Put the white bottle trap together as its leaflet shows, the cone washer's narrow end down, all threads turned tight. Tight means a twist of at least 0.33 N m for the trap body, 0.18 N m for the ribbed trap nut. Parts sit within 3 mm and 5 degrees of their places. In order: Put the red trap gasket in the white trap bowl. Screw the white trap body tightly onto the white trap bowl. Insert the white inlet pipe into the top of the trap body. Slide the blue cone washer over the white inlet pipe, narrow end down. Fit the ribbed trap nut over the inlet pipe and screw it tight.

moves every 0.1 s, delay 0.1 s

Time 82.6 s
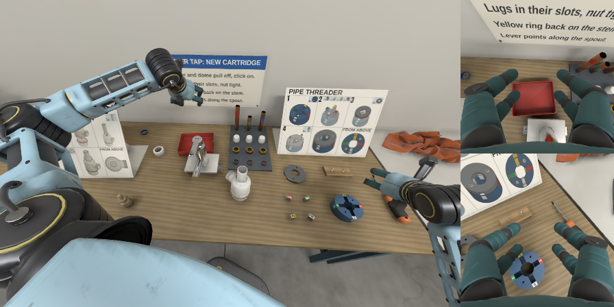C550 R623607305538571560584500446046t519469631i519531631m481531631r481469631e606603205 L461583386500576565600499501053t519535631i519465631m481465631r481535631e402553302 E525550

L431518536498476501500
L430519533499476501500
L429520529500476502500
L427521523501476502500
L426523516501476503500
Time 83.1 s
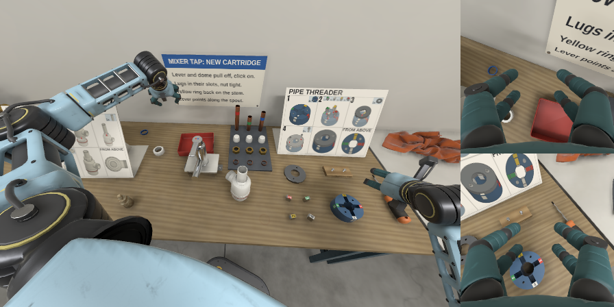C550 R623607305538571560584500446046t519469631i519531631m481531631r481469631e606603205 L431592400478578559594500535053t519535631i519465631m481465631r481535631e403555303 E525550

L425525508502476502500
L426528500503476503500
L430536496504476503500
L438544493504477504500e501506500
L453552494504479504500
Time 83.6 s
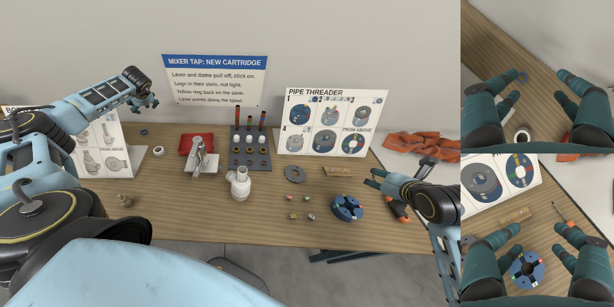C550 R623607305538571560584500446046t519469631i519531631m481531631r481469631e606603205 L400604403457576549576501565053t519535631i519465631m481465631r481535631e402557302 E525550

L468554496504481504500
L483548497504485503500
L493538498504488502500
L499523498
hold
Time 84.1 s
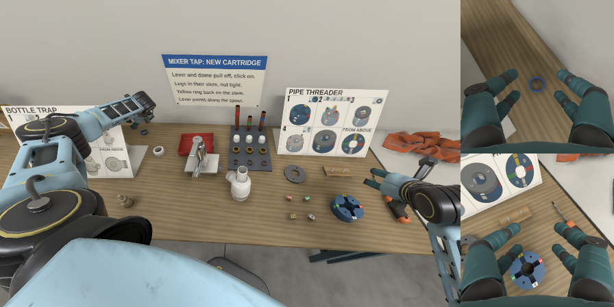C550 R623607305538571559584500446046t519469631i519531631m481531631r481469631e606603204 L388624401443571541559500581053t519535631i519465631m481465631r481535631e407563305 E525550

hold
L501499498500500501500
hold
hold
L500499499
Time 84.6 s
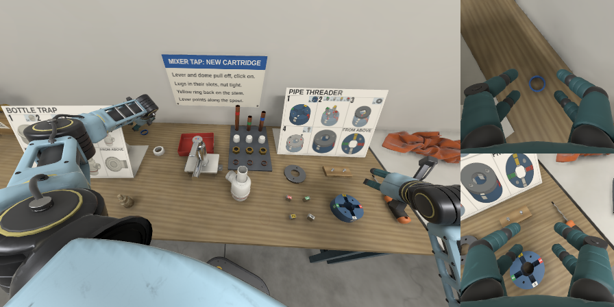C550 R623607305538571559584500446046t519469631i519531631m481531631r481469631e606603205 L389626401442571541558500582053t519535631i519465631m481465631r481535631e408564306 E525550

L499502500
L496508502
L493515504
L491520505
L491522506
L492520506
